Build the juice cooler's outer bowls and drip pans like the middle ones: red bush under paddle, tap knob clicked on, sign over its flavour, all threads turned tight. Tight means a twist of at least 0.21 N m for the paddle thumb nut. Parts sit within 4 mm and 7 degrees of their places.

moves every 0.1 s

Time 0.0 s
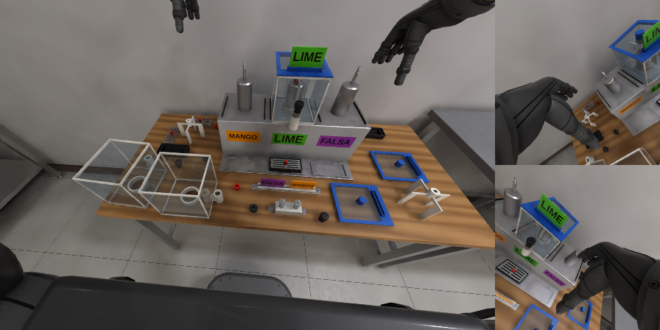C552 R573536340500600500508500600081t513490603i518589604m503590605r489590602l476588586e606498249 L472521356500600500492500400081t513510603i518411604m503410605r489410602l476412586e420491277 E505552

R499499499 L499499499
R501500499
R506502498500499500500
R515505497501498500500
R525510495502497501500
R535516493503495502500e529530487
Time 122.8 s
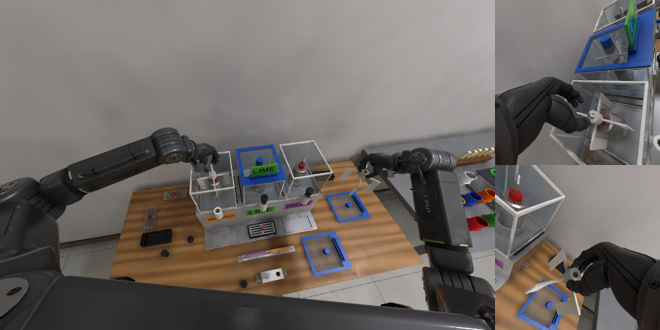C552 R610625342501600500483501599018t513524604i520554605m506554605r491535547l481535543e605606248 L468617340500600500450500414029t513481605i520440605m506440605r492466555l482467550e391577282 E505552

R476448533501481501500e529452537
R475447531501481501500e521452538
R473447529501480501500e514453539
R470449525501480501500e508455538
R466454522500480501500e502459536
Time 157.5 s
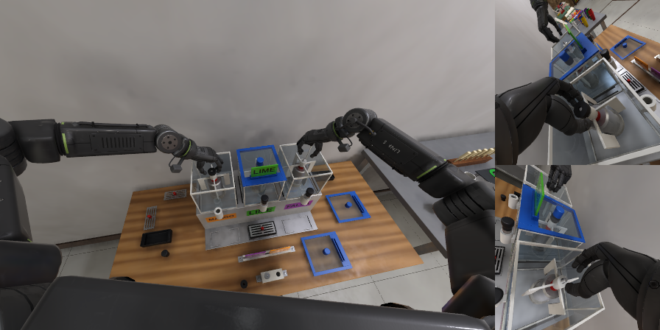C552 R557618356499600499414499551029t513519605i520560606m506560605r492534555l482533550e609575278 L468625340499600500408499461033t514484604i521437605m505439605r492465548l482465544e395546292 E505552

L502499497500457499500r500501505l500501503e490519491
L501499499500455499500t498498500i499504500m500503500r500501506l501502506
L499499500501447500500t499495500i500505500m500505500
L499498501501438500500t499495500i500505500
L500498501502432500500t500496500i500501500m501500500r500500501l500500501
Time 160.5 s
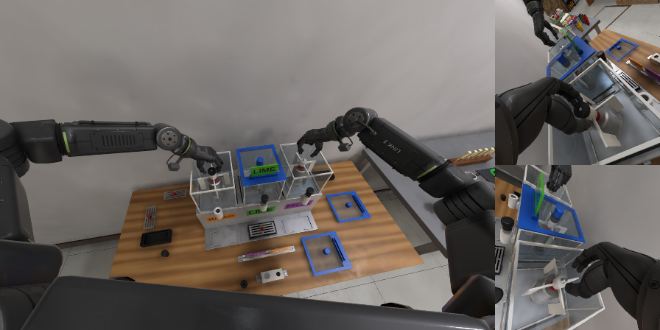C552 R557617356499600499414499551029t513519605i520560606m506560605r492534555l482533550e609574278 L468624340499600500405499468033t513484604i520438606m506438605r492467552l482467546e395547292 E505552

L502499497499457499500l500500501e494506494
Re498499502 L502499497500457499500t500499500i500502499r499499503l500499503e490525491
L500499499501451500500t500495500i500506500m500504500
L499499501502442500500t500495500
L499498502502434500500t500495500i500505500m499500500r500500501
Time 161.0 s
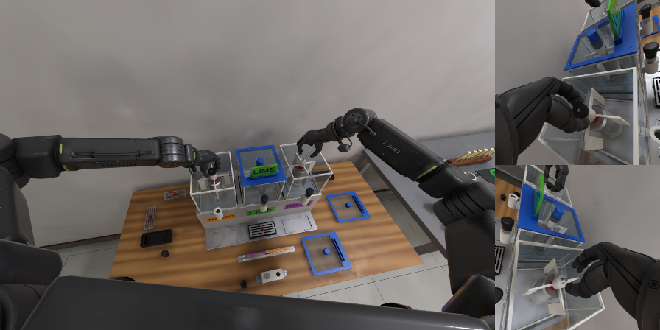C552 R557617356499600499414499551029t513519605i520560606m506560605r492534555l482533550e609575278 L469625339500600499448499414026t513480605i520442606m506440605r491466555l482467550e392554290 E505552

L500498501502431500500t500495500i499500500e531515528
L500498501501458500500t500493498i499505498m500504499e523501522
L500499500501504500500t502481494i498511497m500510497r500500498l500500498
L499500500500543501500t505471488i498516495m500514495
L498499498500563500500t505469487r500500497l501500498
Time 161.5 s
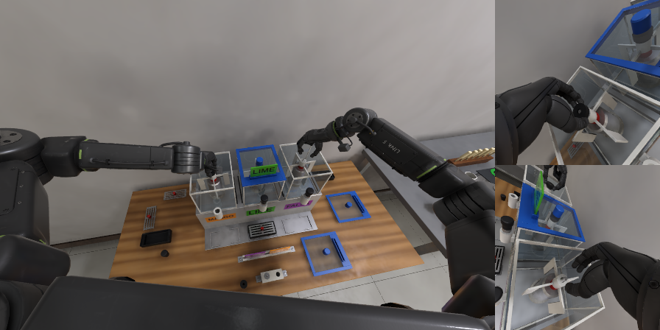C552 R557617355499600499414499551029t513519605i520560606m506560605r492534555l482533550e609574278 L468624340500600499482499402022t512479604i520445605m505443604r491466554l482467549e395556293 E505552

L498499498500564499500t504469487i498515495m499512495l501499498
Re498500502 L499499499500557499500i498516495m499513495r500500498e496475496
L500499500500550499500t503472488i497518494m500514495r500500498l500500498
L500498501501545499500r500500498l500500498
Re499500501 L500498501501543499500e508499509
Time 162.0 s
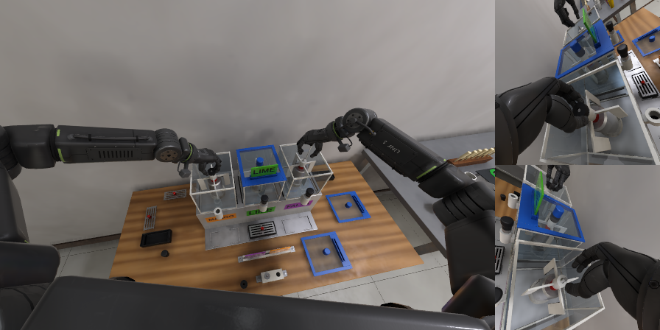C552 R557618355499600499414499551029t513519605i520560606m506560605r492534555l482533550e609575278 L468625339499600499415498448021t513477604i520444605m505443604r492466551l482466546e393547291 E505552

L500498501501543499500t504471488i498517494r500500498l500500498
L500498500500548499500
L500499500500557499500e520523518
L500499500500564499500t502471488r500499498l500499499
L501498500500568499500e541514531
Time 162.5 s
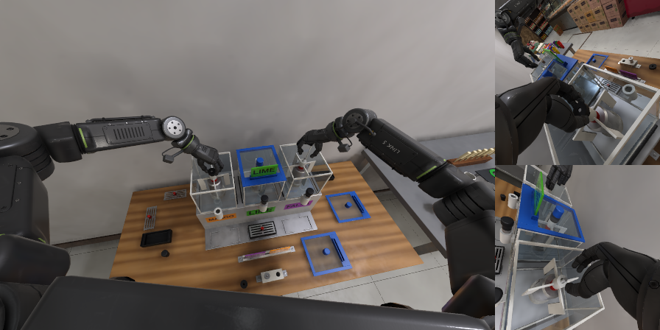C552 R557618356499600499414499551029t513519605i520560606m506560605r492534555l482533550e609575278 L468625340499600500402499522021t514477604i521444605m505443605r492466548l482466544e399555297 E505552

L501498499500559499500t501483495i498510498m500507498r500500499
L501498499500538499500t500498500i500501500m500501500r500501501l500501501
L500499499500507500500t500501500i500499500m500499500
L500499499500473501500i500498500m500498500e484496489
L499499499500448501500t499501499i500498499m500498499
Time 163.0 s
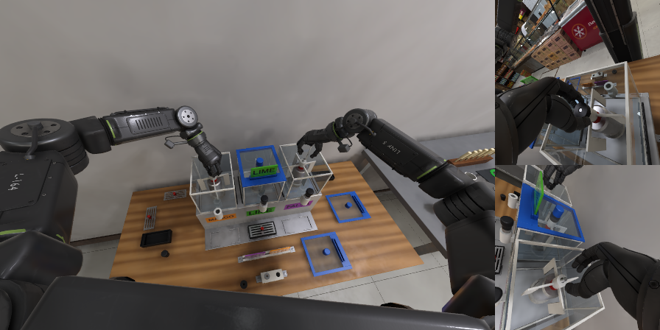C552 R557618355499600499414499551029t513519605i520560606m506560605r492534555l482533550e609575278 L468625340500600500420500559026t514480605i521442606m505442605r492466549l482467544e406557302 E505552

L498499499500435501500i500497500m500497500e463485473
L498499499500435500500t500504500i499496500m500497500r500500502l501500501
L499499499501442500500t500503500i499497500l501500503
L501498499501449499500i499499500r500499504
L501499498501454499500t499500500r500500503e495477494
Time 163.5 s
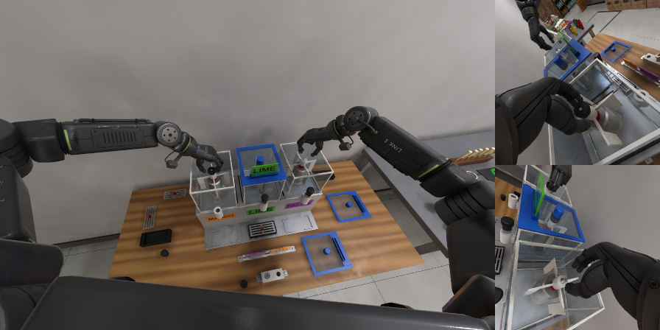C552 R557616356499600499414499551029t513519605i520560606m506560605r492534555l482533550e609574278 L468623340499600500403499474033t513484604i520438605m505438605r492466551l482467546e395548292 E505552

L502499497500456499500r500501502l500500501e494494494
L502499497500457499500r500500502l500500501e490517492
L501500498500455499500t500497501i500504500m500502501r500500503l500501503
L499499500501447500500t500492501i500506500m500508501
L499498501501438500500t500495500i500506500m500505500r500500501
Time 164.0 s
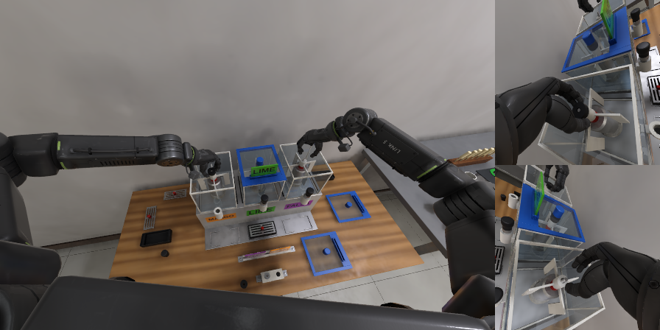C552 R557617356499600499414499551029t513519605i520560606m506560605r492534555l482533550e609574278 L468624339499600498441498419028t513481605i520441606m505440606r492467556l482468550e392553289 E505552

L500498501502432500500t500494499i500501499m500500499
L500498501502441500500t501492498i499505499m500505498e529507527
L500498500502481500500t502480493i498510497m500510496r500500498l500499498
L500499500501524501500t505470488i498516495m499515494l501500498
L499499499500555501500t505468486i498515495m499514494r500500497l501500498
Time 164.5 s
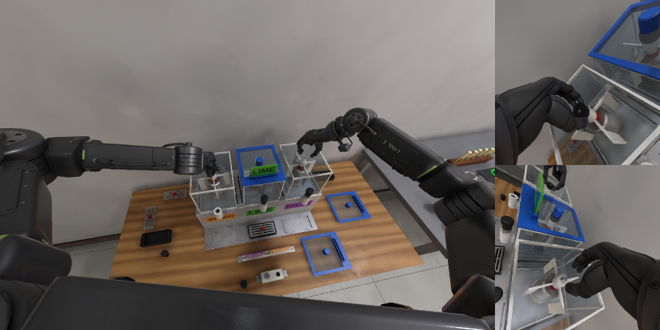C552 R557617355499600499414499551029t513519605i520560606m506560605r492534555l482533550e609574278 L468624340500600500491500400022t512478604i520444605m505443605r492467554l482467549e396556294 E505552

L499499499500565500500l501500498
L499499500500561499500t504470487r500500498
Re498500502 L500498500500553499500i497516495r500500498l500500498e501474501
L500498500501547499500r500500498l500500498
L500498501501544499500e508492508
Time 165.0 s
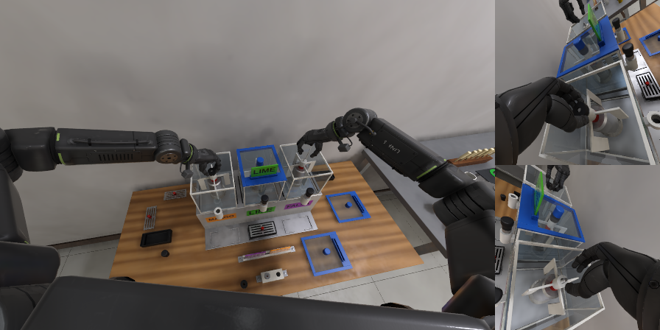C552 R557617355499600499414500551029t513519605i520560606m506560605r492534555l482533550e609574278 L468625339499600499418499442021t513477604i520443605m504443605r492467551l483467546e393548290 E505552

L500498501501544499500r500500498l500500498e509505509
L501498500500545499500
L501498500500552499500t500471487m501513495r500499498l500499499
L501498500500560499500
L501498499500567499500e537518530
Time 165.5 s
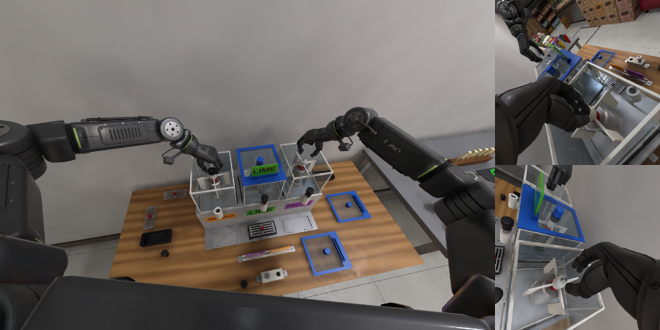C552 R557617356499600499414500551029t513519605i520560606m506560605r492534555l482533550e609574278 L468624340499600500401499511021t515477604i520442606m504444605r492466548l482466544e398553295 E505552

L501498499500567499500
L501498499500549500500t499471488r499499499l500499499
L501498498500526500500
hold
hold
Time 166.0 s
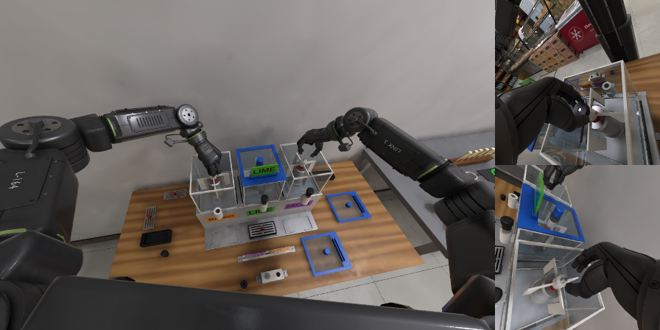C552 R557617355499600499414499551029t513519605i520560606m506560605r492534555l482533550e609574278 L468624340501600500426501568021t514477604i520443606m505443605r491465547l482465543e409557303 E505552

hold
L501498499500501501500t500476491i498513496m500511496r500499500
L501498499500498501500t500490498i499505499m500504499
L501499499500479501500t500501500i500499500m500499500r500501500e488496492
L500499499500456501500i500499500r500501500
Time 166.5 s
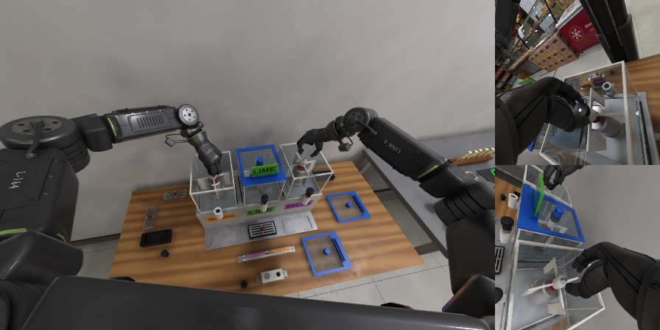C552 R557617355499600499414499551029t513519605i520560606m506560605r492534555l482533550e609574278 L468624340500600500423500564024t513479605i520442606m505443605r491465548l482465543e408556303 E505552

L499499499500438500500t500501500i500498500m500498500e462489472
L499499498500433500500t500501500i500498500m500497500
L499499498501439499500t501504500i500495500m500495500r500500501l500500501e473480478
L500499498501447499500m500497500r500501503l500500502
L500499498501453499500i499499500l500501502
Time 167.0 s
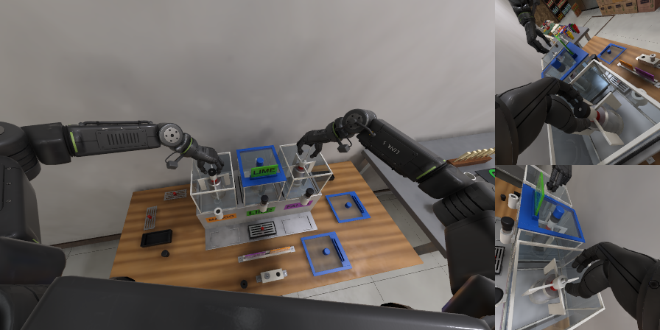C552 R557618355499600499414499551029t513519605i520560606m506560605r492534555l482533550e609575278 L468625340499600500402499480033t513483605i521437606m505438605r492466549l482465544e395550293 E505552

L501499498500456499500t500501500m501500500r500500505l500502505e496487495
L502499497499457499500r500500504l500501503e492508492
Re498504502 L502499498500456499500t500498500i500503500m500501500r500500504l501501504e491527491
L500499499501450500500t500494500i500506500m500505500
L499498501502441500500i500506500
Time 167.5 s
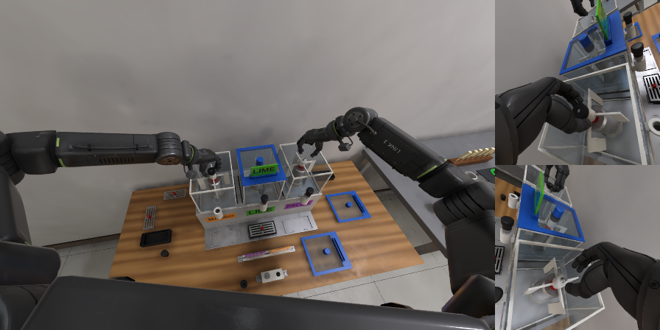C552 R557617355499600499414499551029t513519605i520560606m506560605r492534555l482533550e609575278 L468624339499600499435498424029t513482605i520440606m505439605r492466555l482467549e392552289 E505552

L500498501502434500500t499495500i500507500m500505500r500500501
L500498501502432500500t500495500i500502500m500500499e531514528
L500499500502463500500t501490497i499506498m500504498e522501520
L500499500501508500500t503478493i498511496m500509496r500500498l500500498
L499500499500546500500t505469487i498515495m499515495
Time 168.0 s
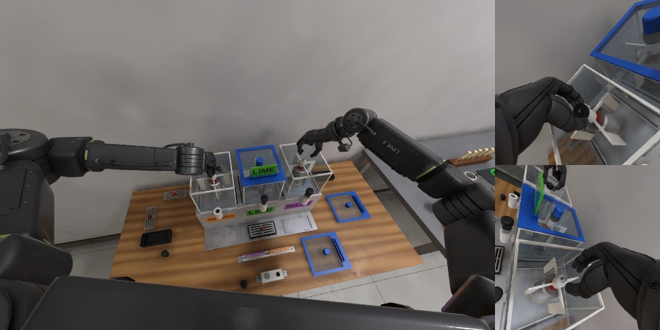C552 R557618355499600499414499551029t513519605i520560606m506560605r492534555l482533550e608575278 L468625340500600500496500400023t511479605i520444605m505443604r492466555l482468549e397557295 E505552

L498499499499564500500t506468487r500500497l501500498
L498499499500563500500i498515495l501500498
L499499500501556499500t504470487i497517494m500514494r500500498
Re498500502 L500499500501549499500t502470487r500500498l500500498e506474506
L499499501501545499500r500500498l500500498
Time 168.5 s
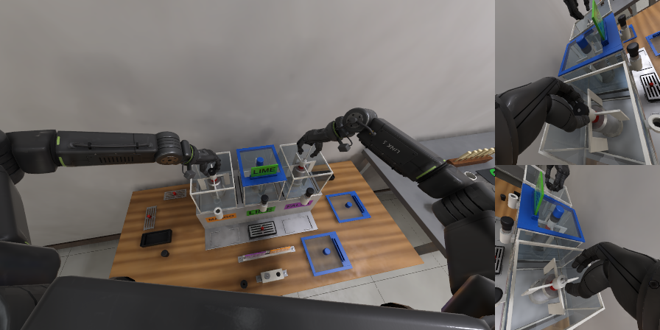C552 R557617355499600499414499551029t513519605i520560606m506560605r492534555l482533550e609575278 L468625339499600499421499438021t514477604i519443606m505443605r492467552l483467546e392549290 E505552

L499498501501543499500
L500498501500543499500m500514495r500500498l500499498
L500498501500549499500e513521513
L500499500500557499500
L500498500500565499500t500470487r500499499l500499499
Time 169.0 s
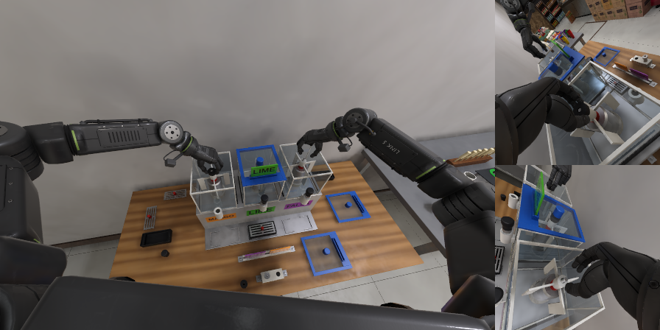C552 R557617356499600499414499551029t513519605i520560606m506560605r492534555l482533550e609575278 L468625340499600500400499504022t515477604i519443606m505443605r492467549l482467544e397553295 E505552

L501498500499568499500e542515531
L501498500499557499500t500484496i499509498m500507498
L501498500500536500500t501500500i500500501m500501500r500501501l500501501
L500499499500503500500t500501500i500499500m500499500
L500499499500470501500t499501500i500499500m500498500e481496487
